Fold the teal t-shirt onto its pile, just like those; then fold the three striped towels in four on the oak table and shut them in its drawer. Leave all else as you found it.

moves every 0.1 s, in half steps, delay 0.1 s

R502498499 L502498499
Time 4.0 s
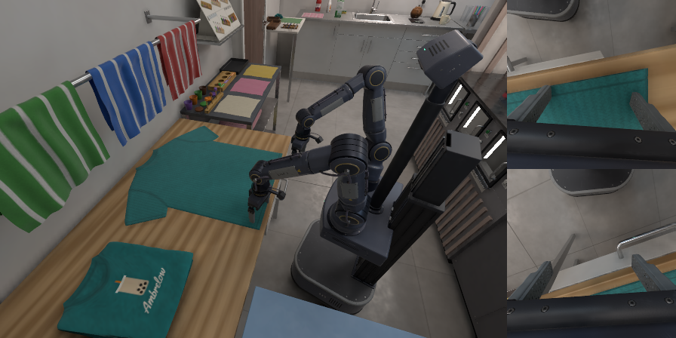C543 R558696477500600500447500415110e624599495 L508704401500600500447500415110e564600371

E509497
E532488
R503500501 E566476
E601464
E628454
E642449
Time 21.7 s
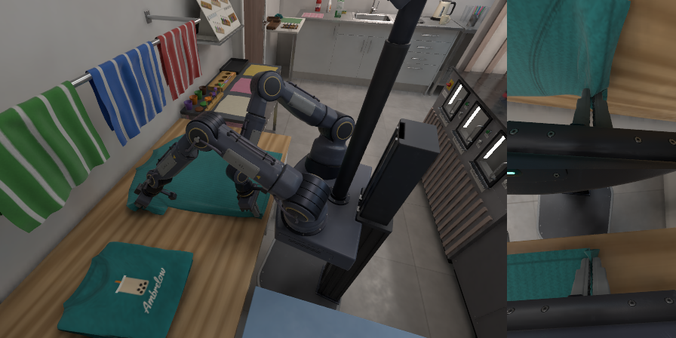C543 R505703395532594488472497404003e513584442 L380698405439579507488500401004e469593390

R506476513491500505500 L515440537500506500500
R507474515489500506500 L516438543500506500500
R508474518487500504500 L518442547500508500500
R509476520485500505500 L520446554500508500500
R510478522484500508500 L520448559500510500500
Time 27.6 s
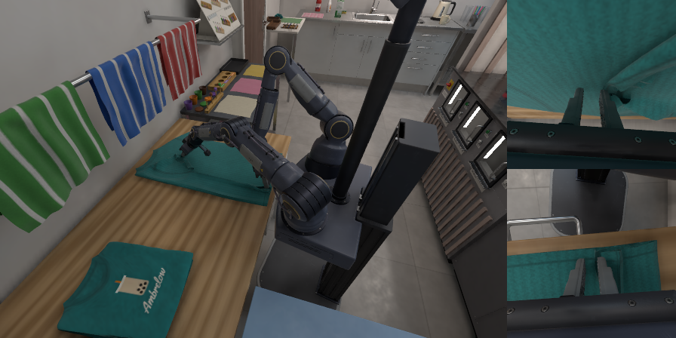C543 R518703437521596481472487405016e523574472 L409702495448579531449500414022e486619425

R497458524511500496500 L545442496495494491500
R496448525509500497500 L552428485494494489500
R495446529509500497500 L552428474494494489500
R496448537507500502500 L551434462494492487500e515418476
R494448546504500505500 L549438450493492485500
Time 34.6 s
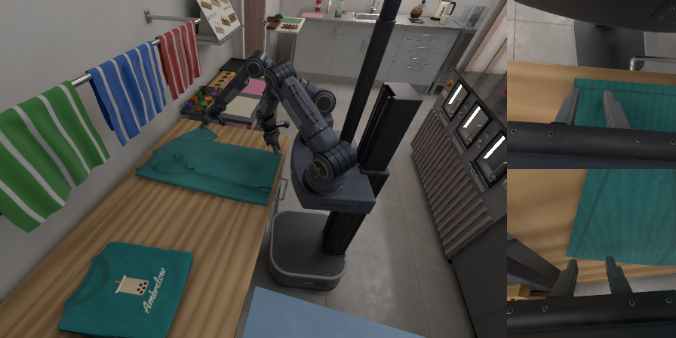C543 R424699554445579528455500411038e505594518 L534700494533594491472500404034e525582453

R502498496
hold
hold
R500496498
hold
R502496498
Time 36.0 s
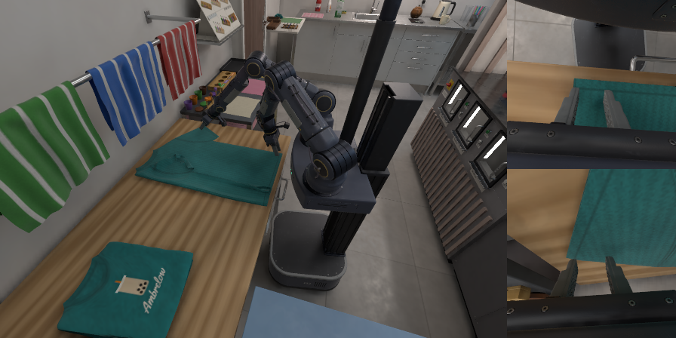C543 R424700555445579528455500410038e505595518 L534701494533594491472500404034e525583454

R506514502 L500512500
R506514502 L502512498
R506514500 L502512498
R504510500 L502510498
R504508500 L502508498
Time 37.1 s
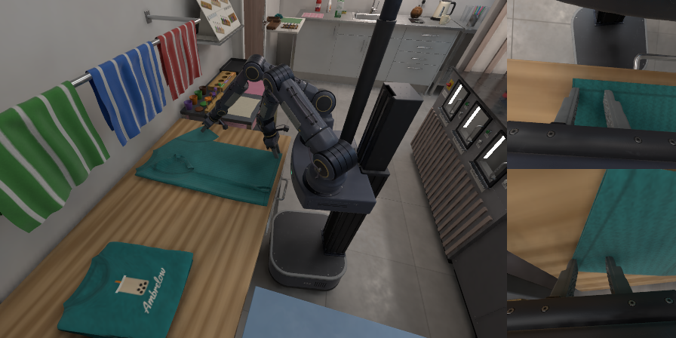C543 R425705555445579528456500410038e503598518 L534706494533594490472500404033e524586456

R493502478 L495504480
R496502486500500498490
R500502492500500498490 L502504494
R502502496500500498490
hold
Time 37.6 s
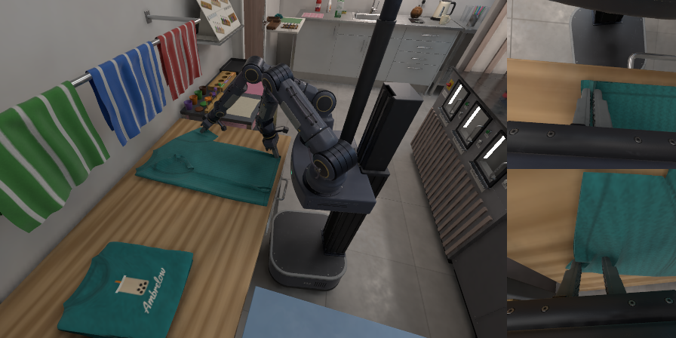C543 R424705552445579528455500411028e502599514 L533706491533594491472500404003e523585454

R502502496498500500490
R502502496498500500491
R502502496500500500494
R502502496500500500495
hold
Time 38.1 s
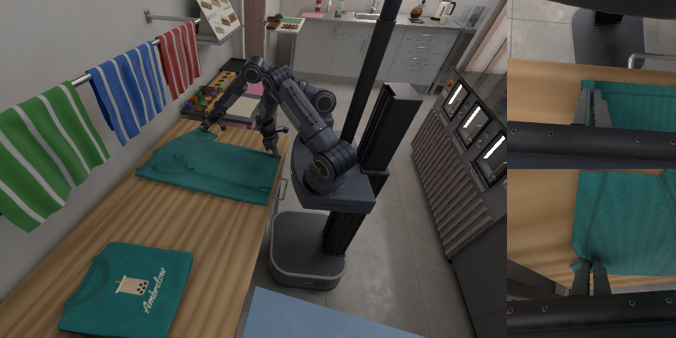C543 R424705552445579528455500411005e502599515 L533706491533594491472500404003e523585454

R502502498
hold
hold
R500480492500498498490 L502492494
R498456486 L500480490502500498500
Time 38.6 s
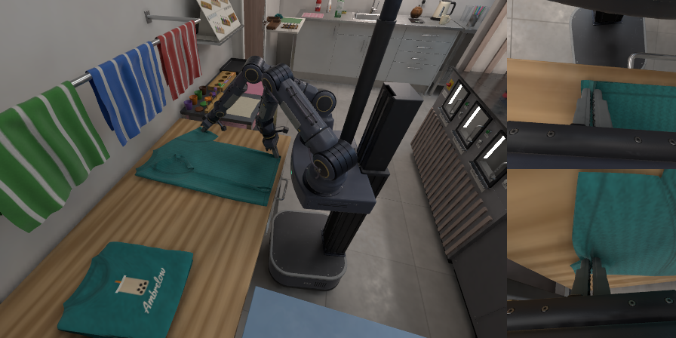C543 R424705552445579527455500411003e502599515 L533706491533594491472500404003e523585454

R495440478500496500500 L500472490506500498500
R495438474 L500472488508500498500
R493438470500496500500 L498472488508500498500
R491438466500496500500 L496472486508500498500
R487436460500494500500 L497470484510500498500
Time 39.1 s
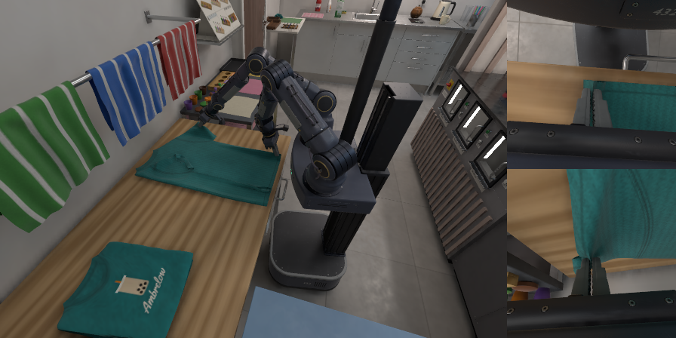C543 R422692547444579526458500409003e507589513 L533700489534594495472505404003e522580448

R485436454502492500500 L497470482512500498500
R486438448502492500500 L497472478514500496500
R484438439500492500500 L495472476516500497500
R482446435500492500500 L493474474516500496500
R478448429500490500500 L493476472518500497500
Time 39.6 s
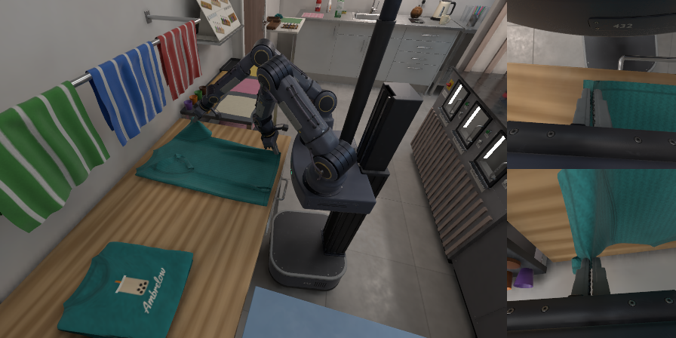C543 R418675533443579522464500407003e512580509 L531692484535593506472517406003e518574437

R476456423500488500500e506490484 L493480470520498495500
R475464419500488500500 L493482468520498495500
R474476419500488500500 L491486468520500495500
R473482415500486500500 L491490468522500495500
R475494415500486500500 L491496466522498495500
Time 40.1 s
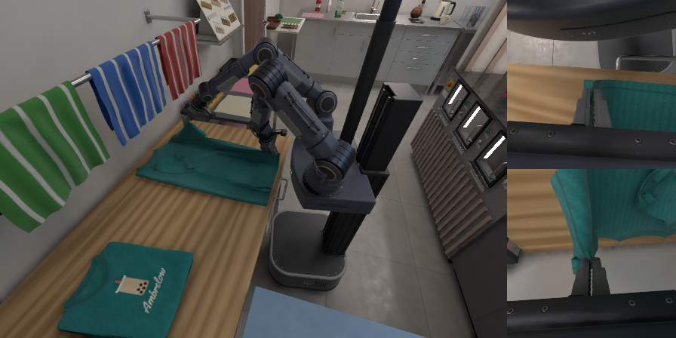C543 R413667514441579517473500404003e513577503 L529688476538590523473534410003e512571420

R475502413500486502500 L491500466522498495500
R476514419500488502500 L491504468522500495500
R476522419500488500500 L493508470522500495500
R476532423500488500500 L493512472520498495500
R478538427500488500500 L493514472520498497500
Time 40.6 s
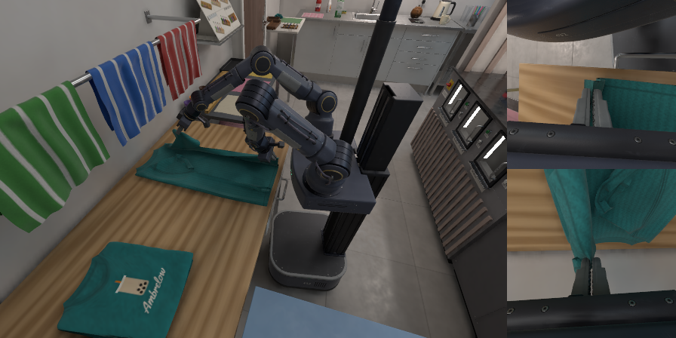C543 R406670492440579510484500401003e510582495 L527689468542582540476552418003e503577400

R480546433500490502500 L493518474518498497500
R484548439500490502500 L495520476516500496500
R486554446500492500500 L497524480514500496500
R485556452500492500500 L497524482512500496500
R487558458498492500500 L496524484510498496500
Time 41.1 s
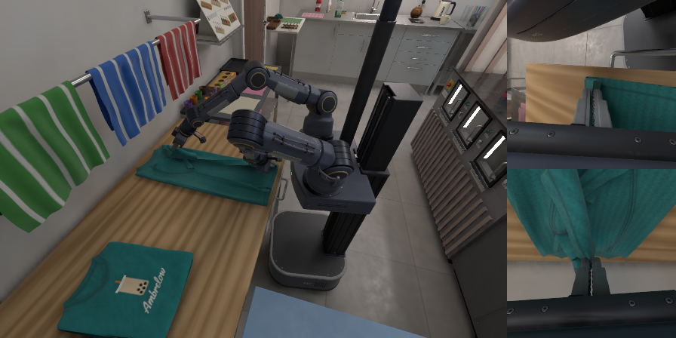C543 R402682476439579505492501400003e504594486 L525694462543574552478564426003e497588384

R491558464 L496524486510498498500
R493556472500496502500 L498524490508500498500
R495554478500496502500 L498524492506500500500
R497548482500496500500 L500522494504500500500
R498544486 L500520494504500500500
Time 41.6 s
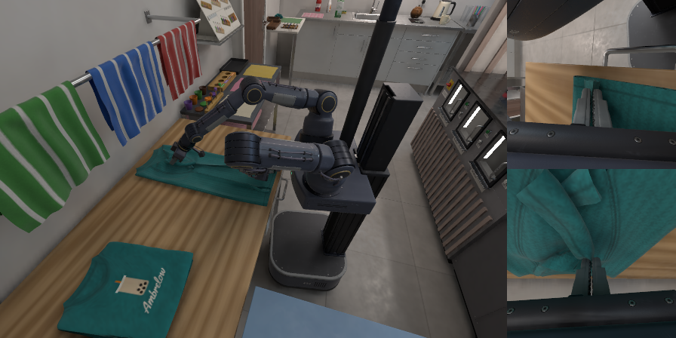C543 R399697468439579502497500400003e500607481 L524700458544569557479570431003e494599375

R500528492500498500500
L502504498
hold
hold
hold
hold
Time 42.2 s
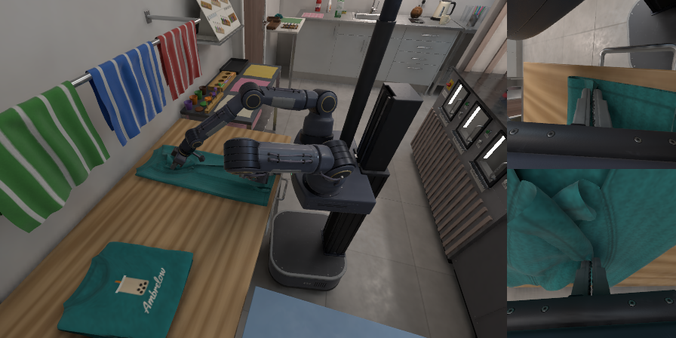C543 R399702466439579502498500400003e499613480 L524703458544569558480570432003e493603373

R502500502 L502498504
hold
L500500504
R502500502
hold
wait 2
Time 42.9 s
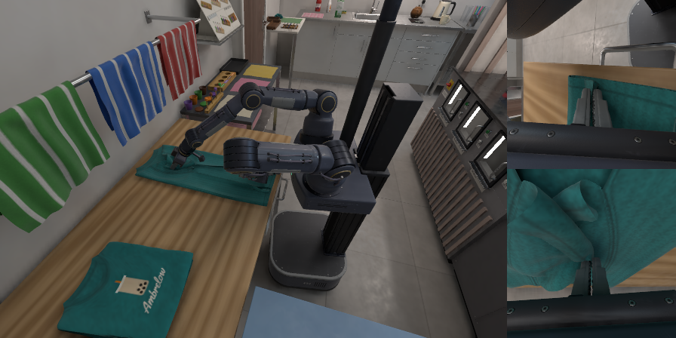C543 R399702467439579502498500400003e499613481 L524703458544569558480570432003e493603374

hold
R504498500500500500519 L502498500500500500513
hold
hold
hold
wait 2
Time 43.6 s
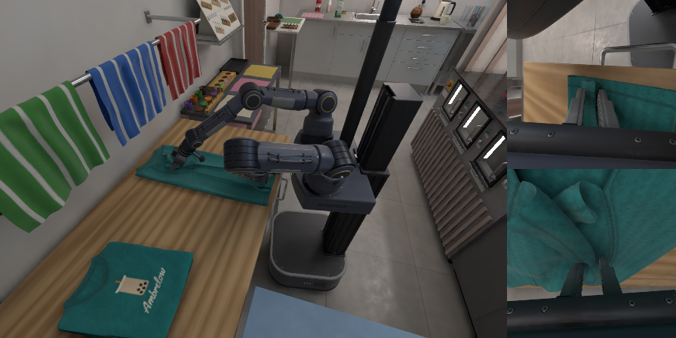C543 R399703467439579502497500400022e499613481 L524703458544569558480571432016e493603374

hold
L502500502
hold
R502498502
hold
hold
R502498500
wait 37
R502498500 L502500500496500502500
R502498496 L502500498488500504500
R500500492 L500500496480500505500
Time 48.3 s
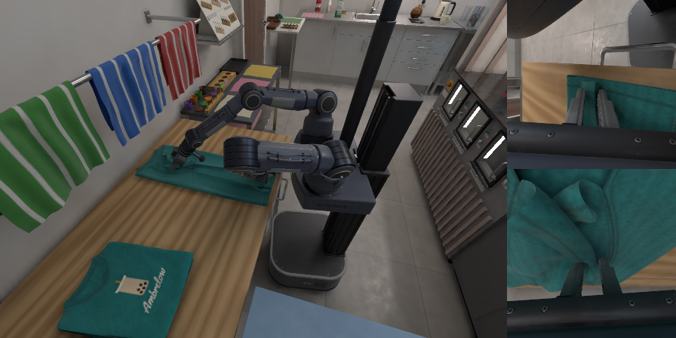C543 R399703467439579502498500400022e499613481 L524703458544570557479569431016e493602374

R500500488 L500500494476500507500
R500498486 L498500492474500509500
R500496484 L498500490472500511500
R501498482 L498502488470500511500
R501500480 L498502486470500509500
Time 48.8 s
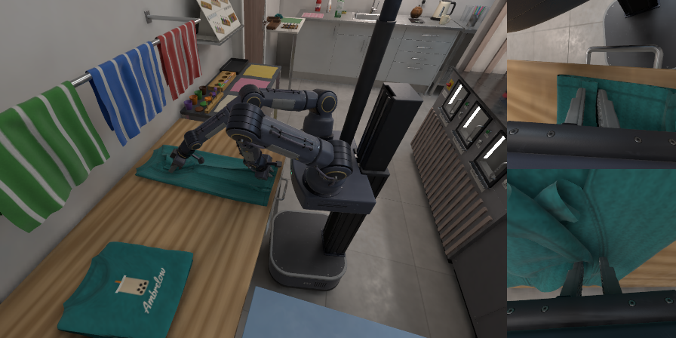C543 R398703463439579502498500400022e499614479 L523703456538584539475550417016e496588391

R499498478 L496500484470500509500
R497496474 L495500480472500511500
R499494472 L493500476472500511500
R505492474 L493500470474500509500
R515482482500502496500 L491498468474500509500
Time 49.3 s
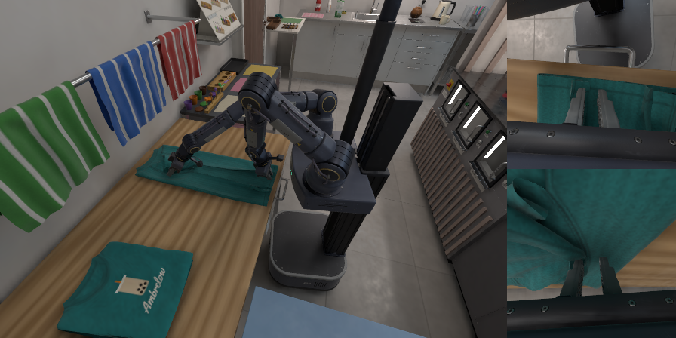C543 R398702457439579502498500400022e500617475 L522703451532593517473526407016e505576411

R526468489500504494500 L491496468476500507500
R538452495498506492500 L489490474480500507500
R548442501498506490500 L489482478484500506500
R556436508498506486500 L487470482486500506500
R564438516498506486500 L486460486488500504500
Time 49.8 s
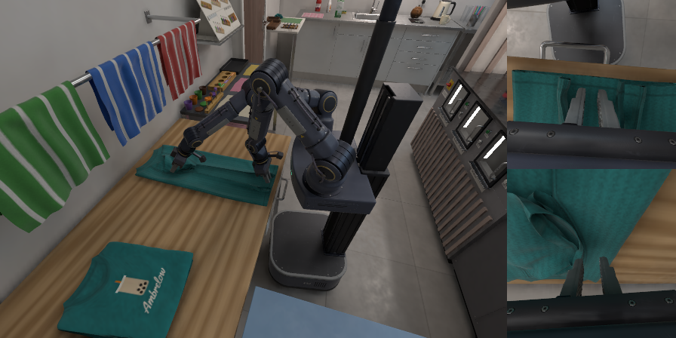C543 R405694455443582503494500400022e503606473 L519702444527596501472508404016e513570422

R567442528498508484500 L484454486490502504500
R573448540498508484500 L483452483
R576452550496508484500 L479454479496500504500
R580456559497508484500 L475458473
R580462565496508484500 L473464469500500504500
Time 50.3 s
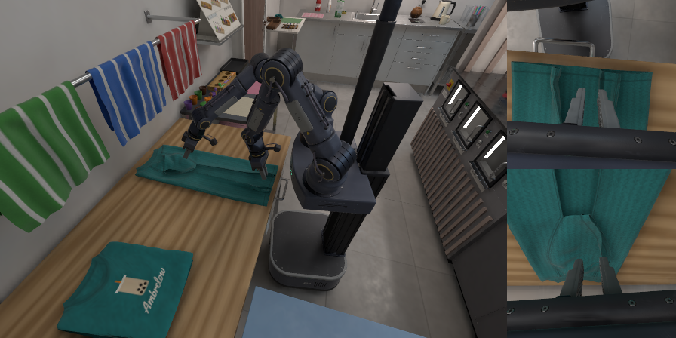C543 R423679465456590505487499401022e511584480 L514690439524597493472500404016e522562418

R582464571498508486500 L469466461
R582468575498508486500 L469466457
R582470575498506488500e542448561 L467468457500500502500
R580472577498506488500e544454563 L465470455500500504500
R580472577498506488500 L465470455
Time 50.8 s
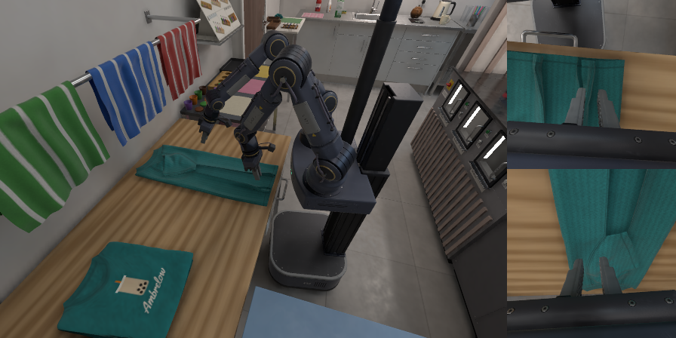C543 R443670483467594506481499402022e522568494 L506681428522597494472500404016e525558408

R578474574498506488500 L465472455500500502500
R578474578498506490500 L464470451500500502500
R560482560498504492500 L473478461500500502500
R533490531
L498498496
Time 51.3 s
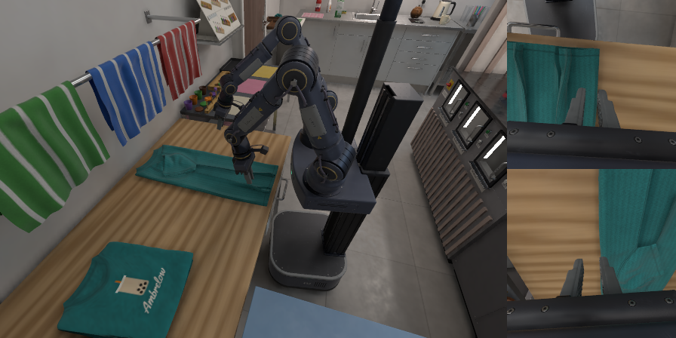C543 R459665500474596506477500403022e534559508 L498675418520598494472500404016e528555398

hold
hold
hold
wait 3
B500504496
B499516484
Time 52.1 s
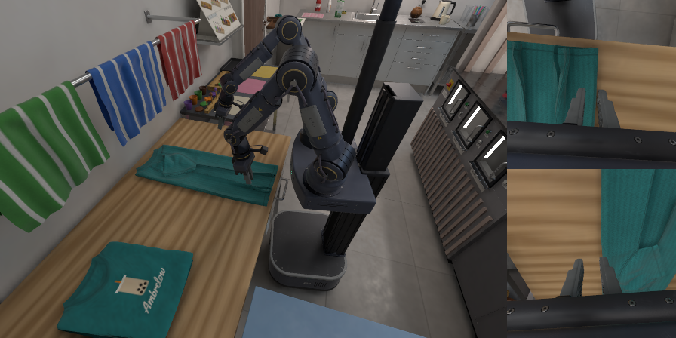C543 R460665501475597506477500403022e535558509 L498675417520598494472500404016e528555398

B499532469
B499546457
L502500492 B499552451
B499548454
B499537464
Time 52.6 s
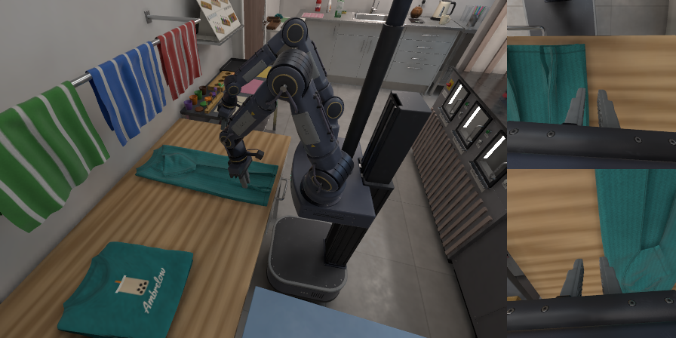C543 R465665498476597509466500406022e540558497 L493675410519598492461500408016e522555388

R503500508500500500500 B500522479
hold
hold
hold
hold
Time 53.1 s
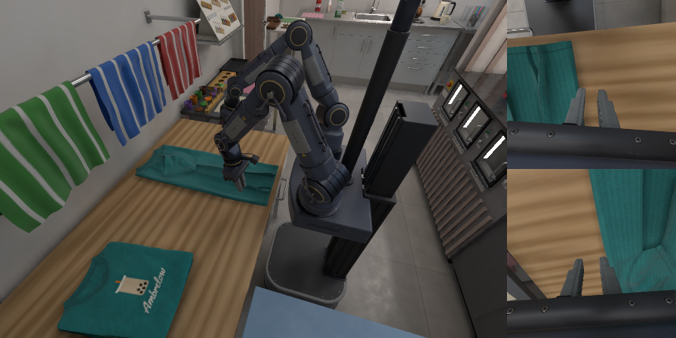C543 R468665497477597510460500409022e543559491 L490675408519598490455500411016e517555383

hold
hold
hold
R504500499500498500516 L502500500500498500522
R509504495500494500500 L504502501500492502500
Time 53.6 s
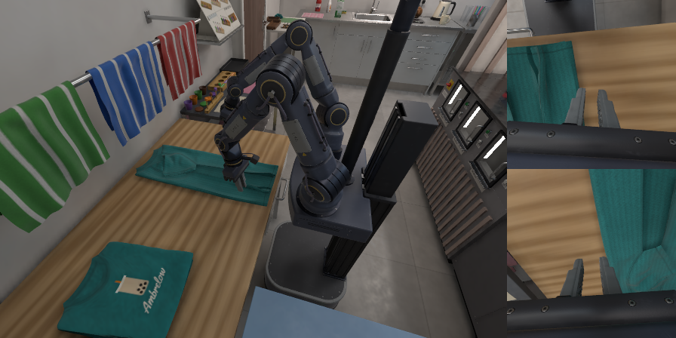C543 R468665497477597510460500408022e543558490 L490675407519598490455500411016e517555383

R517508489502486498500 L508506501498486502500
R524512486502480498500 L510508502498480502500
R528514484501476496500 L513510504498476502500
R532518481501474496500 L513512506499472504500
R535520479501472496500 L515514504499470504500
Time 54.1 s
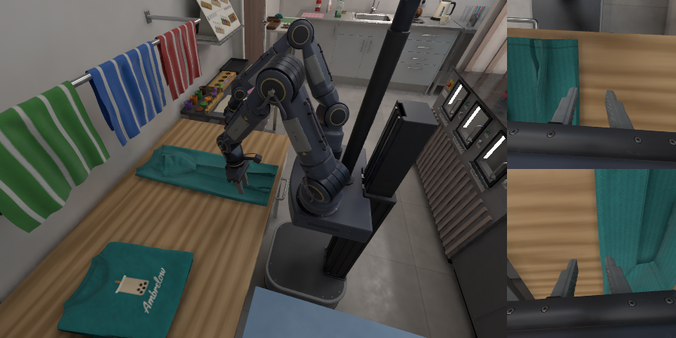C543 R473668494478597508474502403038e544558492 L492677408518598492470498405038e517555385

R539522476501468496500 L515516504499468504500
R541522476503466493500 L517516506499466504500
R543524475503464493500 L517516506499464504500
R545526475503464493500 L517518506499462506500
R545526475501464496500 L519518505499462506500
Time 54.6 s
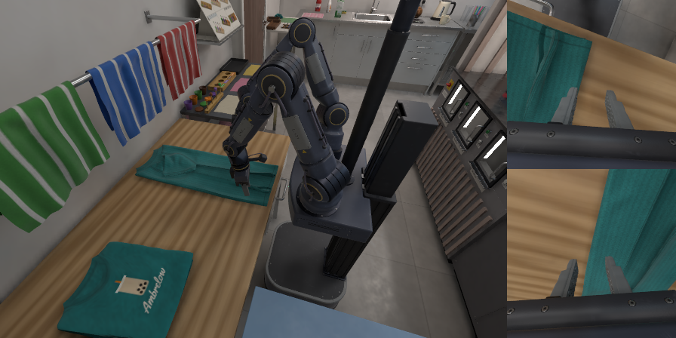C543 R483674488480598504503505400038e546558494 L495681410516599496500496400038e517556388

R544526473501462494500 L519518507499462506500
R544524473503462493500 L517518507499462504500
R544526473503462493500 L515518506499462504500
R545526475501464494500 L517518504499462504500
R545526475501464494500 L517518506499462506500
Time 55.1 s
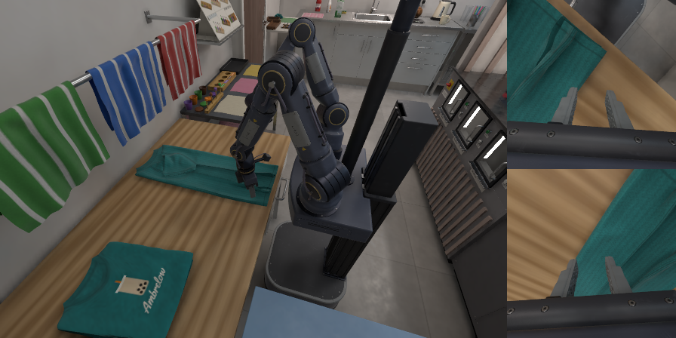C543 R494681482485599500536506407038e546558495 L499686412513599499533495406038e518556394

R545524475503464495500 L517518506497462507500
R545526475503462495500 L517518506497462507500
R545526475503462493500 L517516506499462504500
R545526475503464493500 L517518506499462504500
R543524475501464494500 L517518504499462504500
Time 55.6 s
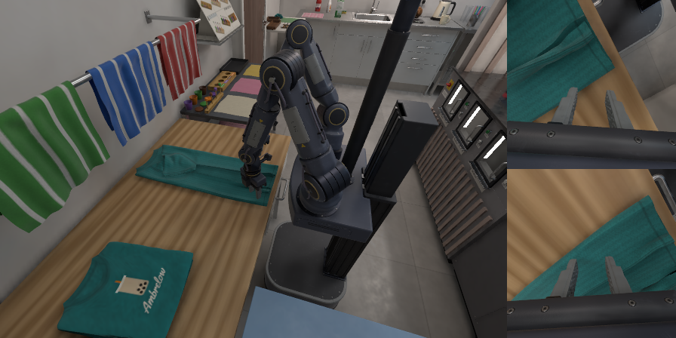C543 R505688477490600499565505424038e543559495 L503691413508600501563495423038e519558401

R545524475501464494500 L517518504499462506500
R543524475503464493500 L515516506499462506500
R543524475503464495500 L517516506499464504500
R541524478503466495500 L515516504499466504500
R537522480501470496500 L515516504499468504500
